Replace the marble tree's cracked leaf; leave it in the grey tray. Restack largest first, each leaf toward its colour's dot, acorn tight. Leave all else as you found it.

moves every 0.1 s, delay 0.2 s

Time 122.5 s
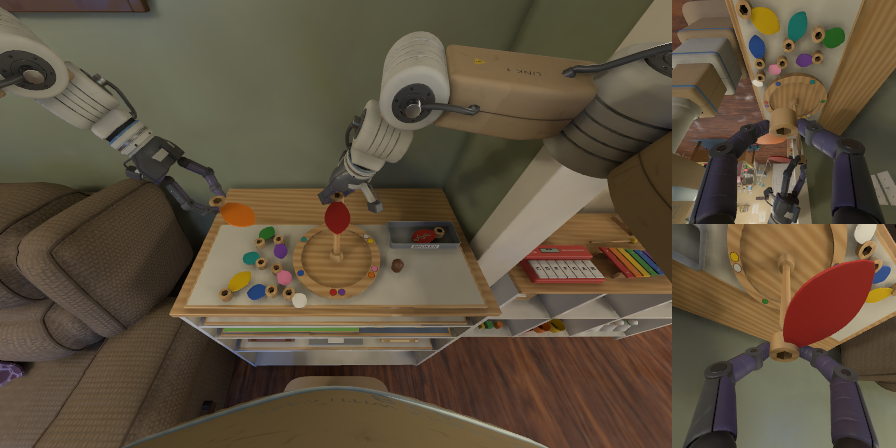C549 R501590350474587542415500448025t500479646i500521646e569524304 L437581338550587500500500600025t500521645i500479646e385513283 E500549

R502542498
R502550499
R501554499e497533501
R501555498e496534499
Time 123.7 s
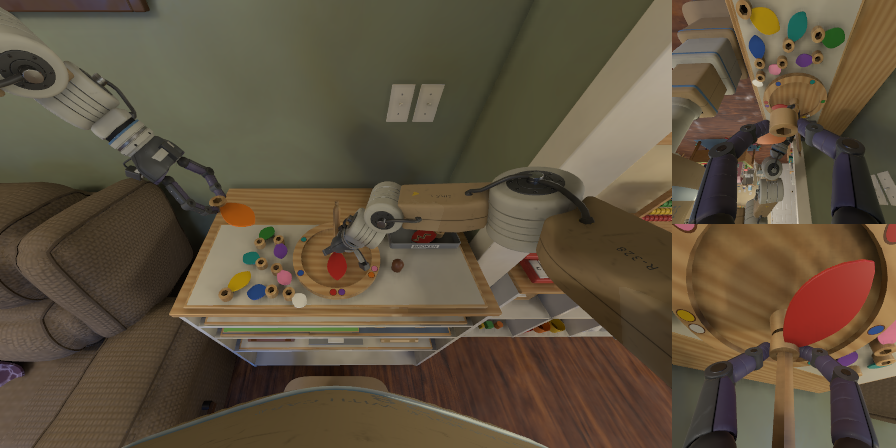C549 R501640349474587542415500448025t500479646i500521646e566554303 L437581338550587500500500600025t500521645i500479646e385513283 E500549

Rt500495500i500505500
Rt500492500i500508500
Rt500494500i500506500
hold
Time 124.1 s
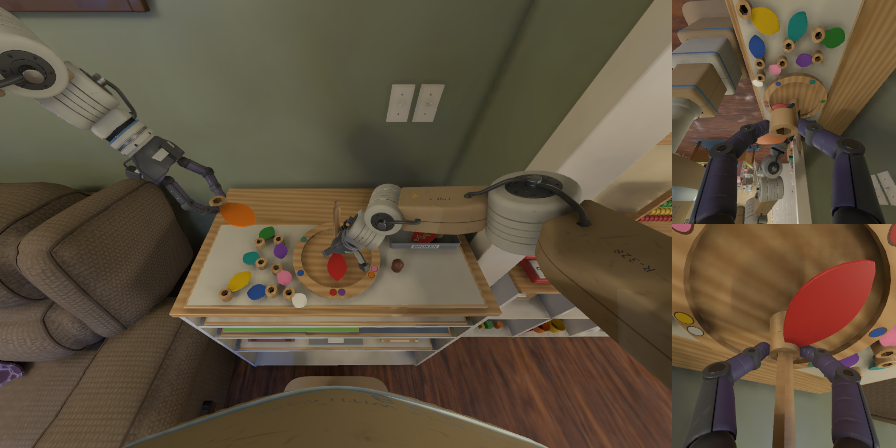C549 R501640349474587542415500448037t500473646i500526647e566554303 L437581338550587500500500600025t500521645i500479646e385513283 E500549

Ri500501500
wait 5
R500498499
hold
hold
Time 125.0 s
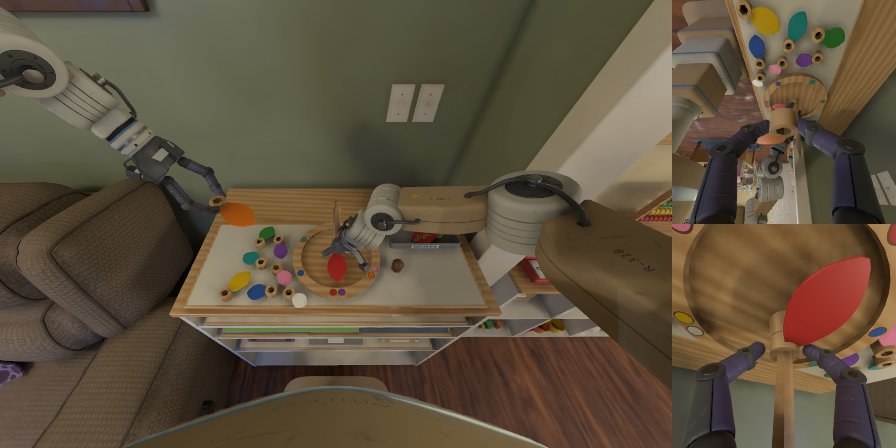C549 R501640349474587542415500448044t500470646i500530647e566554303 L437581338550587500500500600025t500521645i500479646e385513283 E500549

hold
R503492496 L513498500
R506484493 L527498503
R512477486500499500500 L544498506
R521473479499497499500t500497500i500503500 L558497508
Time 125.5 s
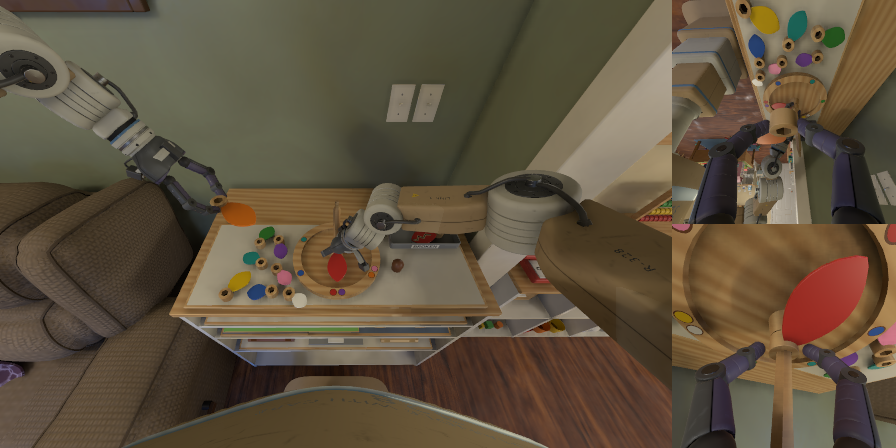C549 R501638349474587542415500448044t500470646i500530647e568552304 L440581339550587500500500600025t500521645i500479646e388513286 E500549

R535475476497489498500 L566497509
R548480476495482496500t500497500e551475497 L569497510501499499500
R557485479493475494500 L568497510
R562486482492471491500 L567497510
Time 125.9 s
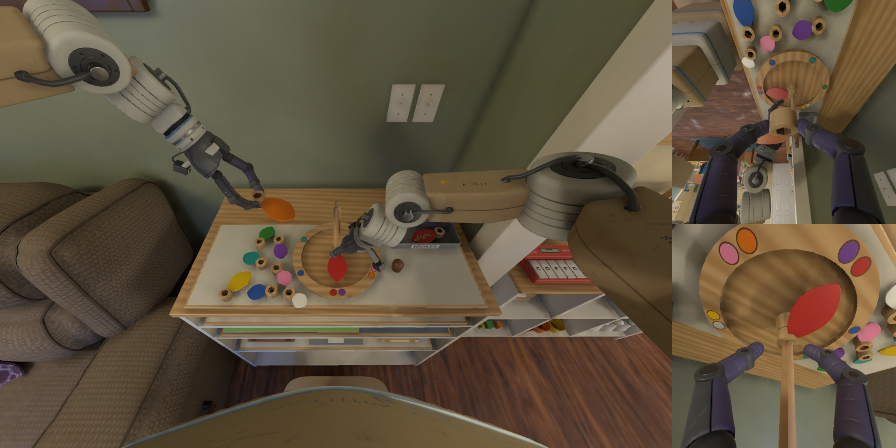C549 R515627339471589535423500436049t500467646i500532647e584544304 L468580344550587500499500600025t500521645i500479646e403514295 E500549

R564486483492469490500 L563499509
R564487483493468490500 L555502508
R563487483494468489500 L537506505
R562487483495469488500e520477487 L519509502
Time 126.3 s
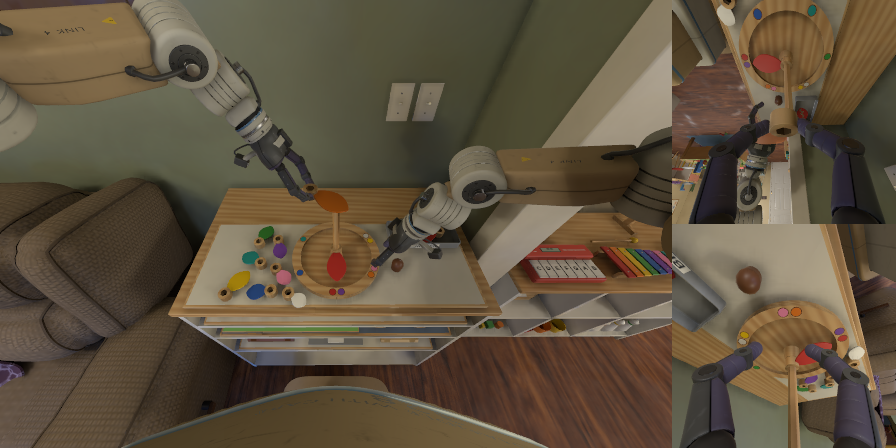C549 R537622333472595516452501412050t500466646i500533647e603534297 L491580348550587500499500600025t500521645i500479646e425515301 E500549

R562487482497469488500e518477486 L505507500
R560487482499469488500 L499504499
R560488482500469488500
R558488484501472488500
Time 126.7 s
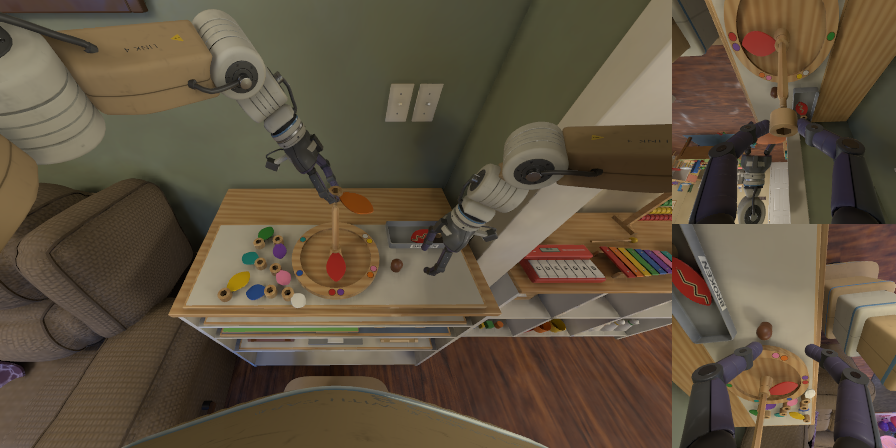C549 R564618326484599502496501400050t500466646i500533647e613525290 L499584349550587500499500600025t500521645i500479646e430518302 E500549

R545491487501478491500
R530493490501484494500
R514496494500492496500
hold
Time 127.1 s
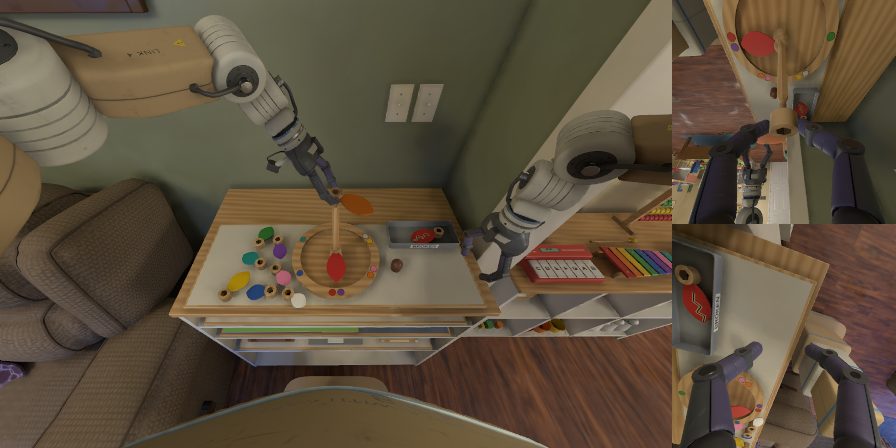C549 R586615320497600500532501405050t500466646i500533647e620521283 L499585349550586501499500600025t500521645i500479646e429518303 E500549

R499498499
hold
hold
hold
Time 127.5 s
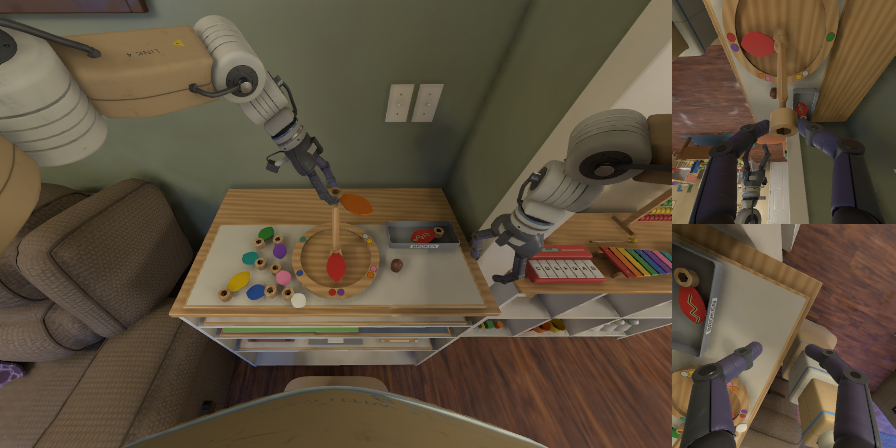C549 R589614319500600500536500407050t500466646i500533647e621521282 L499585350550586501499500600025t500521645i500479646e430518302 E500549

R498498499
R497498499
hold
L499499497
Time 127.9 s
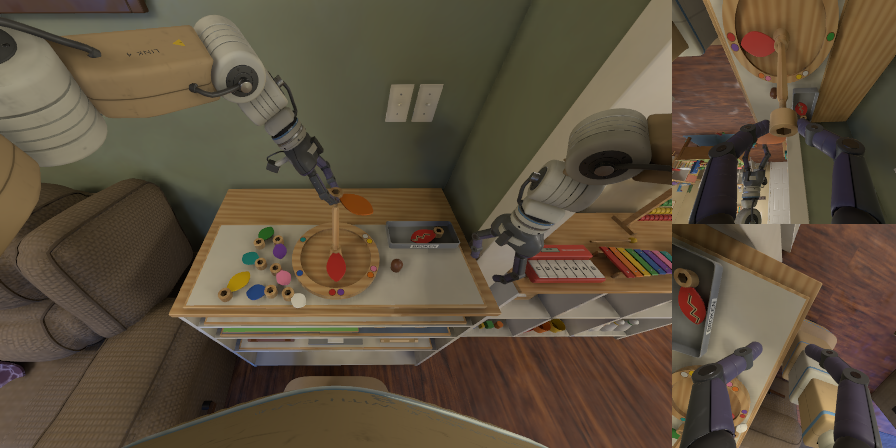C549 R588614319500600500536500407050t500466646i500533647e620521283 L499585350550586501499500600025t500521645i500479646e429518303 E500549

hold
hold
L498501498
L497505498499500499500
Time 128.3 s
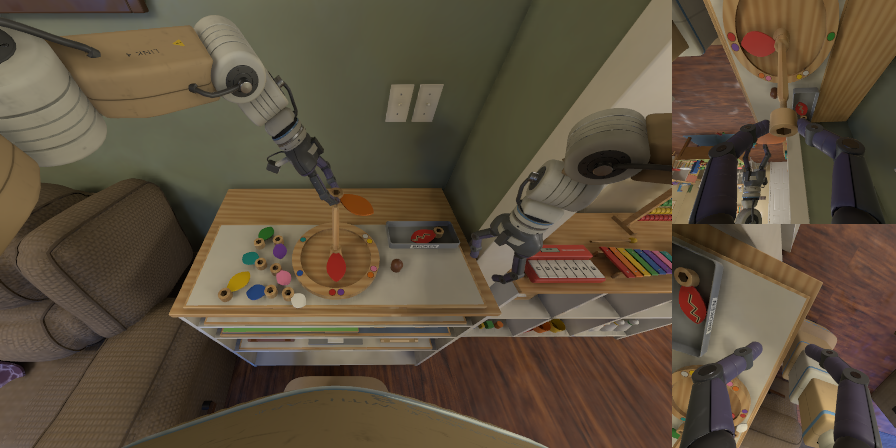C549 R588614319500600500536500407050t500466646i500533647e620521283 L499585349550586501499500600025t500521645i500479646e429518303 E500549

L497511498
L498517498
L499525498
L499532498
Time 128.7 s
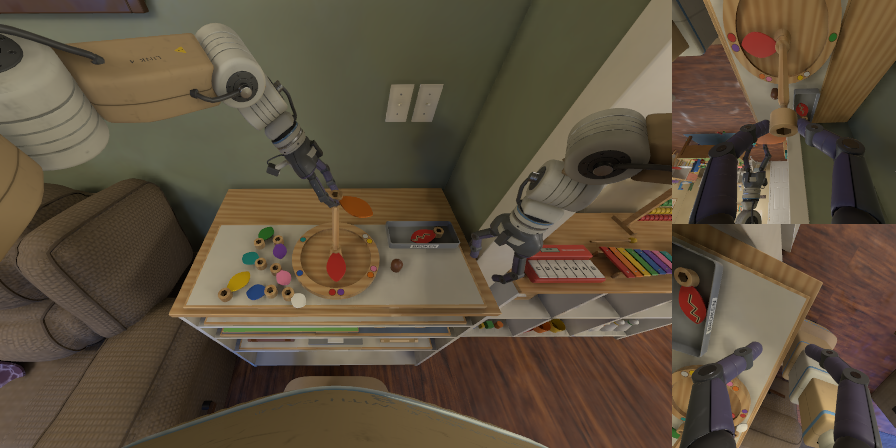C549 R588614319500600500536500407050t500466646i500533647e620521283 L499588349551586500499501600025t500521645i500479646e429521303 E500549

L499542498
L498551498
L498557498
L499557498
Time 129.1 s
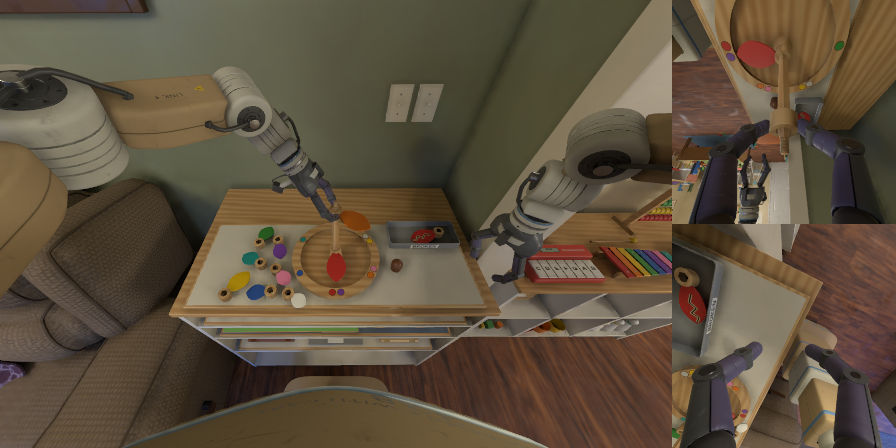C549 R588614319500600500536500407050t500466646i500533647e620521283 L499604349551586500499501600025t500521645i500479646e429532305 E500549

L499552498
L499542498
L499528498
L499515498t500488496i500517495
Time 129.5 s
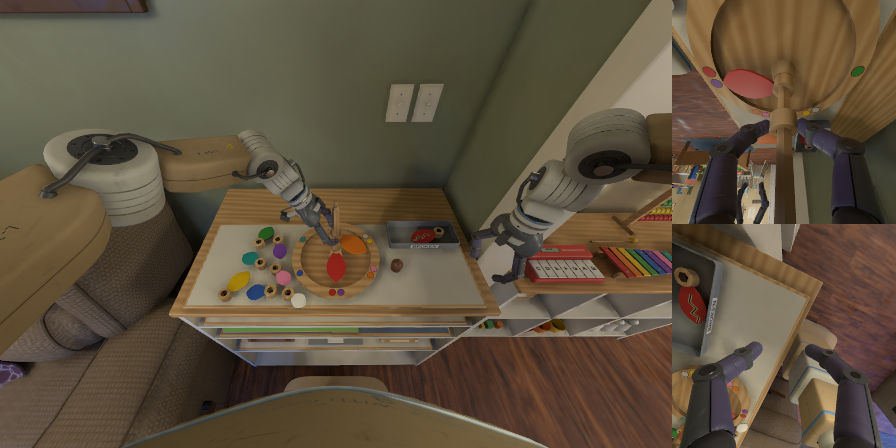C549 R588614319500600500536500407050t500466646i500533647e620521283 L499628349551586499499501600025t500521645i500479646e434546304 E500549

L498506498t500496499i500506499
Lt500501500i500499500
L499499498t500503500i500497500
L499499498t500505500i500495500
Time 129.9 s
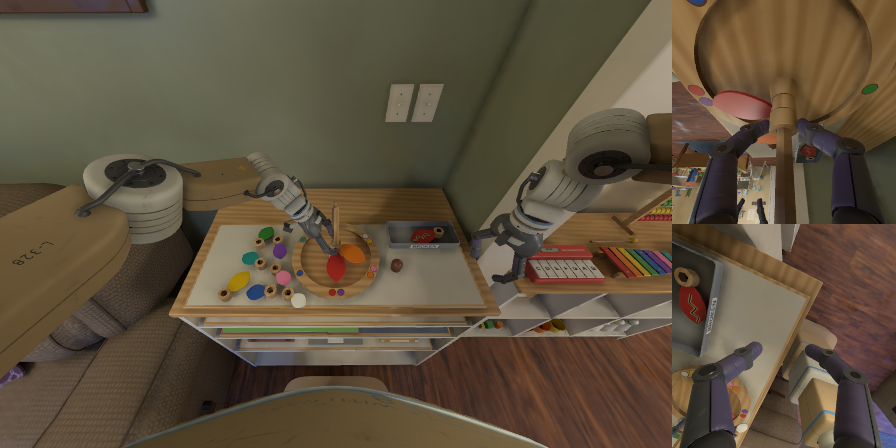C549 R588614319500600500536500407050t500466646i500533647e620521283 L499634349551586500499501600027t500521645i500478647e436549304 E500549

Lt500507500i500493499
Li500495500
hold
hold
